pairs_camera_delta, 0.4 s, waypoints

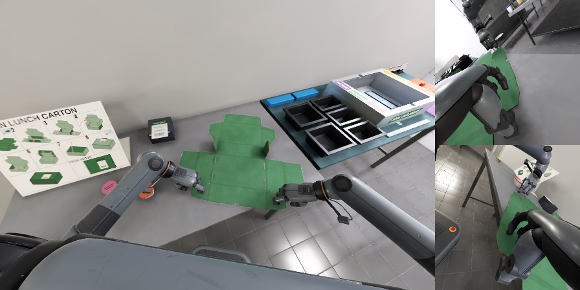R 263 231 625, -17 58 80, -97 -24 -3, 27, tips 17 16 108, 27 76 108, 6 44 75, -13 40 66. L -102 188 657, 17 63 76, -98 2 20, 27, tips 17 -16 108, 27 -76 109, 6 -44 75, -13 -41 67. Base. Head 8 52. Camera 1446, 0 -61 -79

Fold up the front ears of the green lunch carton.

R: position x=-13 y=+3 z=+7 rotation rx=+0.0 ry=+0.2 rz=-0.1 grip=+1 thumb thumb_x=+0 thumb_y=+0 thumb_z=+0 index index_x=+0 index_y=+0 index_z=+0 middle middle_x=+0 middle_y=+1 middle_z=+0 ring ring_x=+0 ring_y=-1 ring_z=+0 | L: position x=+11 y=+7 z=+7 rotation rx=+0.0 ry=+0.1 rz=-0.1 thumb thumb_x=+0 thumb_y=+0 thumb_z=+0 index index_x=+0 index_y=+0 index_z=+0 middle middle_x=+0 middle_y=+0 middle_z=+0 ring ring_x=+0 ring_y=+1 ring_z=+0 | base forward=+0 left=+0 turn_left=+0.0
